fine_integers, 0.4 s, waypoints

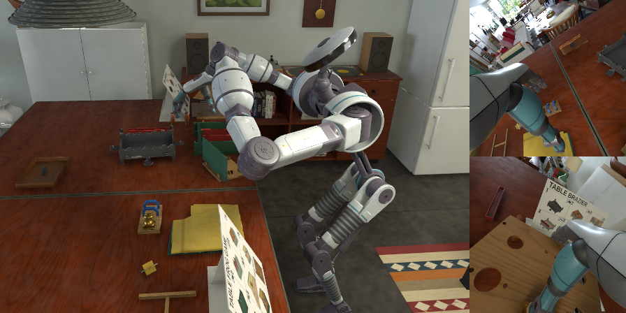R 500 -836 272, -1 0 -100, 88 -48 -1, 119, tips 22 -25 145, 30 138 149, 6 136 151. L 682 32 479, -1 0 -100, -100 0 1, 119, tips 22 14 152, 30 -130 154, 6 -130 154. Base. Camera 800 1544 1069, -16 -87 -47, -98 18 1
50010,-83615,27187,-26963,-16019,54,11900,2202,-2483,14485,3003,13814,14860,599,13590,15135,68211,3228,47858,22167,-22185,-35,11900,2151,1358,15193,2991,-12964,15358,582,-13018,15446,0,0,0

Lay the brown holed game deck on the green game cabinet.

49984,-83641,27254,-26931,-16000,89,11900,1965,-1986,14572,2925,12527,15268,611,12769,15330,68154,3165,47875,22186,-22201,-29,11900,2151,1358,15193,2991,-12964,15358,582,-13018,15446,-1063,-5970,-1956
